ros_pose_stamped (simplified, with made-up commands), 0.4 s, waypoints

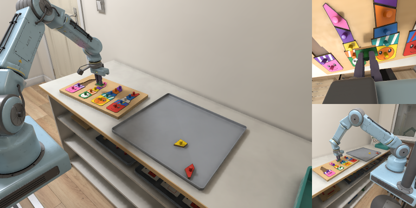R 573 269 89, 1 -7 -100, 13 -99 7, 11. Base. Camera -6 -645 637, 64 54 -55, 66 -75 4
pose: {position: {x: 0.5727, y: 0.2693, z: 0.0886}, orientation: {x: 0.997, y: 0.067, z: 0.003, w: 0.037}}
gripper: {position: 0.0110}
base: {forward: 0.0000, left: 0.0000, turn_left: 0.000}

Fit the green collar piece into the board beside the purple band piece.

pose: {position: {x: 0.5608, y: 0.3865, z: 0.0862}, orientation: {x: 0.996, y: 0.077, z: 0.006, w: 0.044}}
gripper: {position: 0.0003}
base: {forward: 0.0000, left: -0.0001, turn_left: 0.000}
